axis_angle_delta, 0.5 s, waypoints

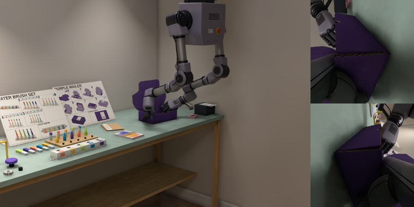R 348 -87 26, 72 -3 -70, 12 99 8, 3, tips 14 39 122, 21 57 123, 5 58 123, -12 60 121, -31 61 109. L 375 137 21, 74 0 -67, 1 100 1, 4, tips 11 -38 123, 21 -56 124, 5 -57 124, -12 -59 121, -30 -58 110. Base. Camera -1495 2268 693, 63 -76 -19, -77 -64 0

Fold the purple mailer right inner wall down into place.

right position: 0.0 0.0 -1.0; rotation: -0.52 -0.79 -0.32 3.6; gripper: 0.0; thumb: 0.6 3.6 -2.1; index: -0.1 -1.7 -0.8; middle: 0.0 -0.8 -0.3; ring: 0.0 -0.4 -0.1; little: 0.0 -0.2 0.0
left position: -0.3 -0.1 -0.5; rotation: -0.34 -0.82 -0.46 0.9; gripper: 0.0; thumb: 0.8 -3.0 -1.4; index: -0.1 1.4 -0.7; middle: 0.0 0.6 -0.3; ring: 0.0 0.2 0.0; little: 0.2 0.3 -0.1
base: 0.0 0.0 0.0
